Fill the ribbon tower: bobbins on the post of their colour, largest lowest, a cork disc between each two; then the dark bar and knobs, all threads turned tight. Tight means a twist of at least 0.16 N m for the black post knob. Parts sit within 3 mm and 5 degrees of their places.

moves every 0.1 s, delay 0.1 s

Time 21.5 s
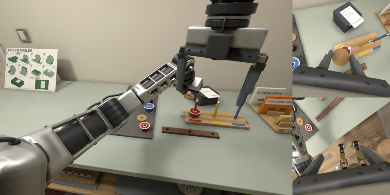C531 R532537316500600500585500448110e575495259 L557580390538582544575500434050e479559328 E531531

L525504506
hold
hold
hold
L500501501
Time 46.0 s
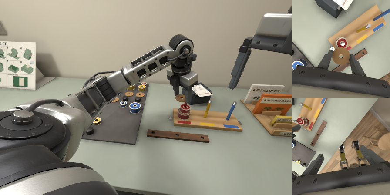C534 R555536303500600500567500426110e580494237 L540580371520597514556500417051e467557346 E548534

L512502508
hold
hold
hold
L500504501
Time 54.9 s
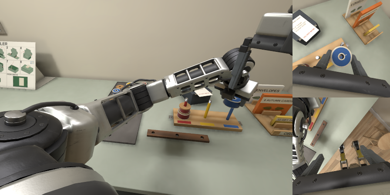C534 R555536303500600500567500426110e580494237 L586577360545582536563500423057e495559338 E548534

L520502516
L517502514
L512502510
L506501505
hold
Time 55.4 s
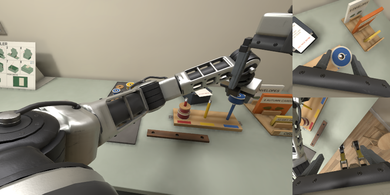C534 R555536303500600500567500426110e580494237 L594578367545582536563500423057e502555335 E548534

hold
hold
L500504501
L500508501
L500510500
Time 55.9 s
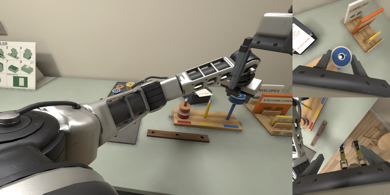C534 R555536303500600500567500426110e580494237 L595580368545581536563500423057e502556335 E548534

L500510500
L500510500
L500509500
L500505500
hold
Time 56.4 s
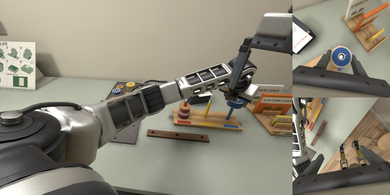C534 R555536303500600500567500426110e580494237 L595585368545581537563500423057e501558335 E548534

hold
L500511500
L500522500
L500530500
L500531500
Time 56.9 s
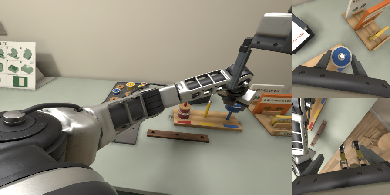C534 R555536303500600500567500426110e580494237 L595593368545581537563500423057e500561334 E548534

L500531499
L500527499
L500519500
L500511500
L500505500
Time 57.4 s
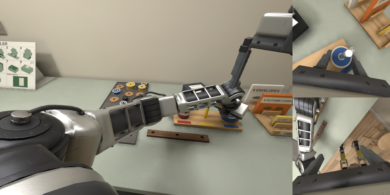C534 R555536303500600500567500426110e580494237 L595605368545581537563500423057e500566332 E548534

L500501500500500500511
hold
hold
hold
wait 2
L495487496
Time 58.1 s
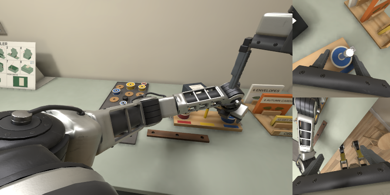C534 R555536303500600500567500426110e580494237 L595605368545581536563500423068e500567332 E548534

L490473492
L487464490
L484462490500499500500
L481461494500498500500
L477461499501496499500e486493509
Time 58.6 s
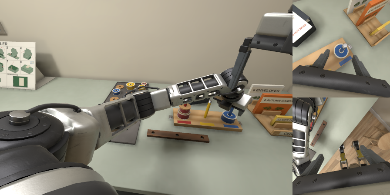C534 R555536303500600500567500426110e580494237 L587587363545581537564500423068e493563337 E548534

L470466511502492498500
L464475523503489497496
L461485532504488497500
L460492535504489497500
L459497536503490498500
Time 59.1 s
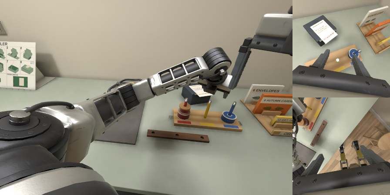C534 R555536303500600500567500426110e580494237 L568575376541576550577500437068e479561343 E548534

L458500536503491498500
L459502536503492498500
L459503535502493498500
L459505535502494499500
L458507535503494499500
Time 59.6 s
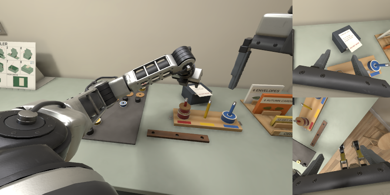C534 R555536303500600500567500426110e580494237 L545576395536572559586500449064e460560345 E548534

L458510534503493499500
L458512532502493499500
L459512532502494499500
L458513532503494499500
L458514532503494499500
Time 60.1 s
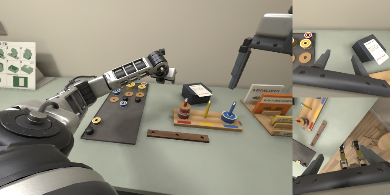C534 R555536303500600500567500426110e580494237 L522582414530568567591500459064e444559342 E548534

L458515532502494499500
L459515531502494499500
L459515531503494499500
L458516531503494499500
L458517531502494499500
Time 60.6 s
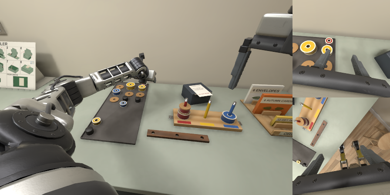C534 R555536303500600500567500426110e580494237 L499591431523564573595500470064e436557340 E548534

L459517530502494500500
L459517530503494500500
L459517529503494499500
L462515527502494500500
L478509516
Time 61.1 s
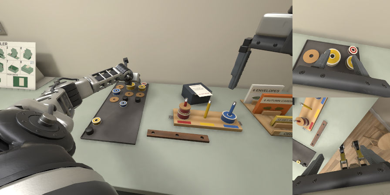C534 R555536303500600500567500426110e580494237 L477600448516561577598500481064e438559340 E548534

L493503505501499500500
hold
hold
L501510499
L501519499
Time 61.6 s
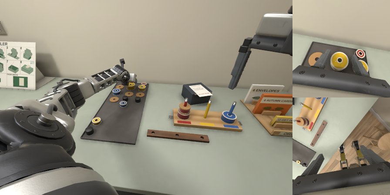C534 R555536303500600500567500426110e580494237 L475602449515561578598500481064e438560340 E548534

L501520499
L500513500
L500506500
hold
hold
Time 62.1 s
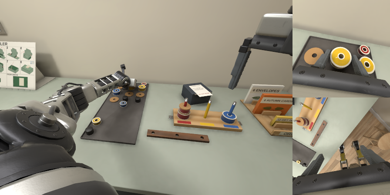C534 R555536303500600500567500426110e580494237 L475608449515561578598500481064e440562340 E548534

L500500500500500500488
hold
hold
hold
hold
L500500500500500500493
L500500500500500500504
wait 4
L502484500
L507470500
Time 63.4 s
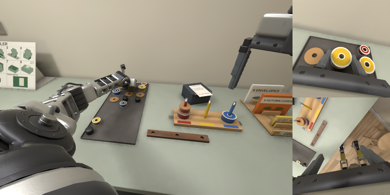C534 R555536303500600500567500426110e580494237 L475608448515561578598500481057e439562340 E548534

L524471501500499500500
L543482501500498500500
L553490500500497500500
L554493497500497500500
L555493493500497500500
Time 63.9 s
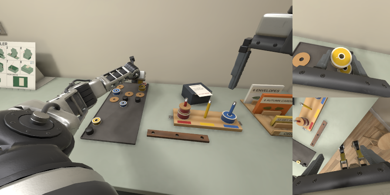C534 R555536303500600500567500426110e580494237 L494596448512561578599500485057e453562343 E548534

L554493490e536498505
L553492485500498500500e530491505
L550491481500497500500e525487504
L548489475e520487503
L544489469500499500500e514487503
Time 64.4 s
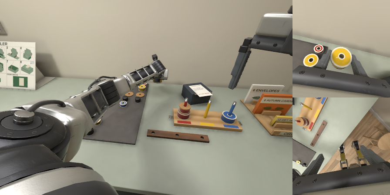C534 R555536303500600500567500426110e580494237 L523592440508561579599500490057e469557345 E548534

L538489462500499500500e508489503
L533489457
L531489455499502500500
L530489454499505500500
L530490452500509500500
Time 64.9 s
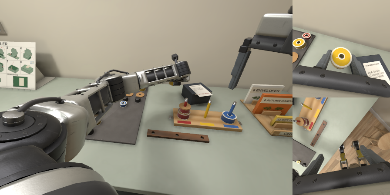C534 R555536303500600500567500426110e580494237 L543585418509561579599500488057e472555346 E548534

L530491452500511500500
L530491452499513500500
L530491451499516500500
L530492450500518500500
L529492451500518500500e503498500
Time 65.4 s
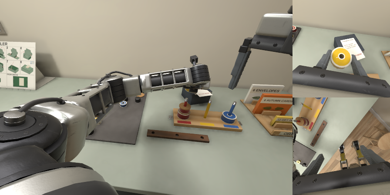C534 R555536303500600500567500426110e580494237 L559580391528561574594500465057e472556345 E548534

L527493454500518500500
L523493460500517500500
L513497476500510500500
L505499493
L501500500
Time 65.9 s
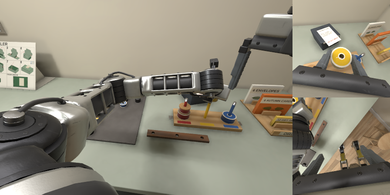C534 R555536303500600500567500426110e580494237 L570577372546560565581500442057e474556345 E548534

hold
hold
hold
L500505500
L500509500
L500511500
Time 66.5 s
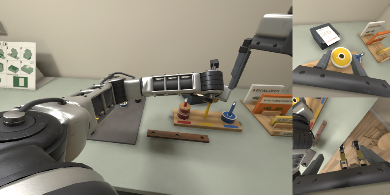C534 R555536303500600500567500426110e580494237 L570579372546561565581500442057e474557345 E548534

L500510500
L500511500
L500510500
hold
L500502500
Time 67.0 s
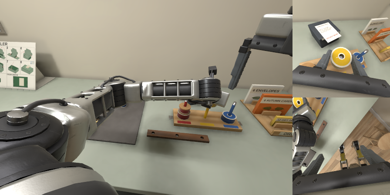C534 R555536303500600500567500426110e580494237 L570584372546560565581500442057e473559344 E548534

hold
L500500500
L500501500
L500510500
L500522500
L500529500
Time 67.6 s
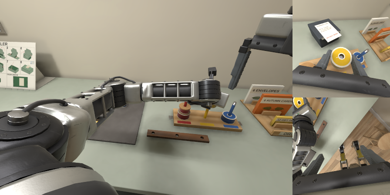C534 R555536303500600500567500426110e580494237 L570588372546561565581500442057e473561344 E548534

L500531500
L500530500
L500527500
L500520500e500503499
L500511499
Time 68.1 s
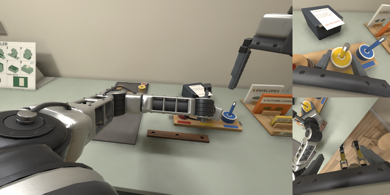C534 R555536303500600500567500426110e580494237 L570603372546561565581500442057e473566342 E548534

L500504500
L500501500500500500511
hold
hold
hold
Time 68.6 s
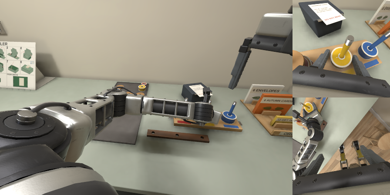C534 R555536303500600500567500426110e580494237 L570605372546560565581500442068e473566342 E548534

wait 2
R505491495
R510481489
R515473483
R517471481
R514476485
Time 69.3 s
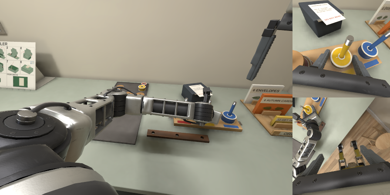C534 R560526297500600500567500426110e582490231 L570605372546560565581500442068e473566342 E548534

R509483490
R505491495
hold
hold
hold
L496486495
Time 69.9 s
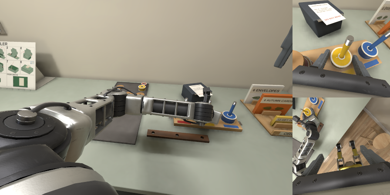C534 R563521294500600500567500426110e583489228 L570605372546560565581500442068e473566342 E548534

L492472489
L489463486
L487461486499500501500
L484459487498500501500
L478461490497500502491
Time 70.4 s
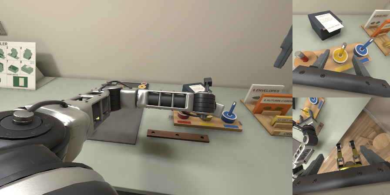C534 R563521294500600500567500426110e583489228 L565588366546561564581500442068e468559345 E548534

L466473503495499504500
L456488516492498505500e462481504
L451499523492498505500e455482500
L451504525493498505500
L451507526493499505500
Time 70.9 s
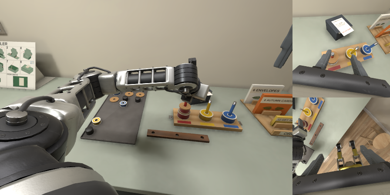C534 R563521294500600500567500426110e583489228 L543579371540571558583500444059e448550346 E548534

L451508526493499504500
L451507527494498504500
L451508526494498504500
L452508526494499504500
L452509526495499504500
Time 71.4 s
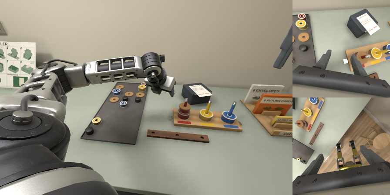C534 R563521294500600500567500426110e583489228 L517583386532581550584499446059e428542339 E548534

L451510525495499503500
L451512524495499503500
L451512523496499503500
L451513522496499503500
L451514522496499503500
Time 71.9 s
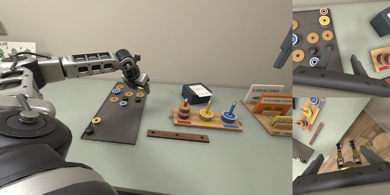C534 R563521294500600500567500426110e583489228 L490589399527586543585500447059e417536332 E548534

L451515521497499502500
L451517520497499502500
L451518519
L455518517499500501500
L460516515499500501500
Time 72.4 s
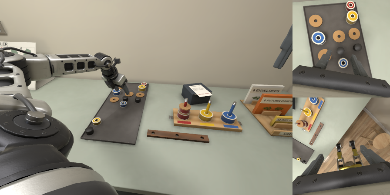C534 R563521294500600500567500426110e583489228 L463598410523589538586499449059e413533329 E548534

L476509509
hold
L500500499
hold
L500503500
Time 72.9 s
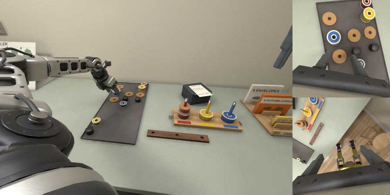C534 R563521294500600500567500426110e583489228 L455601414523590537586500449059e414533330 E548534

L500513499
L500523499
L500523500
L500517500
L500509499
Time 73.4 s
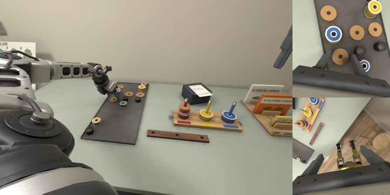C534 R563521294500600500567500426110e583489228 L455610413523590537586500449059e415535331 E548534

hold
hold
L501500500500499500488
hold
hold
